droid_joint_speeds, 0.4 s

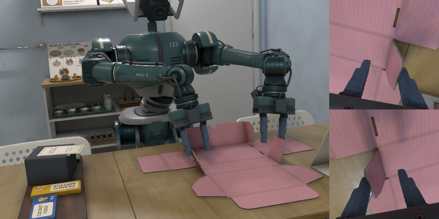R joints 89 9 -93 59 87 -74 52, 605 -11 66, 19 13 -97, 0 99 13, 44. L joints 80 36 -77 71 81 -80 31, 609 215 66, 19 -15 -97, 6 99 -14, 44. Torso joints 263. Base. Camera 1561 -309 398, -95 21 -21, 23 97 -6

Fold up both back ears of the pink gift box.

[-0.20, 0.05, 0.26, 0.01, 0.13, 0.33, -0.19, 0.64, -0.19, -0.02, 0.25, -0.07, 0.34, 0.20, -0.21, 0.63, 0.001, 0.000, 0.000, 0.000]
